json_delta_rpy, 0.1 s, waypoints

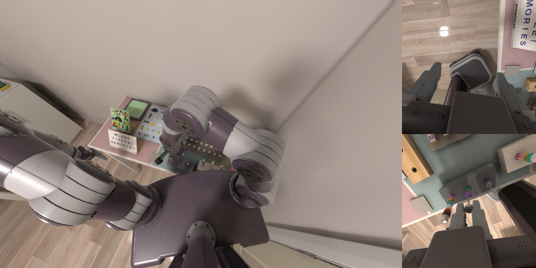R 281 73 159, 1 0 -100, -64 -77 -1, 15. L 262 445 235, 0 1 -100, 74 -68 0, 94. Base. Camera 7 -8 862, 49 -8 -87, -15 -99 0

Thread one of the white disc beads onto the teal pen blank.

{"right": {"position": {"x": -0.2, "y": 0.4, "z": -34.0}, "rotation": {"roll": -0.5, "pitch": 0.2, "yaw": -0.2}, "grip": 0.00}, "left": {"position": {"x": 0.3, "y": 0.1, "z": -0.5}}, "base": {"forward": 0.1, "left": -0.5, "turn_left": 0.0}}
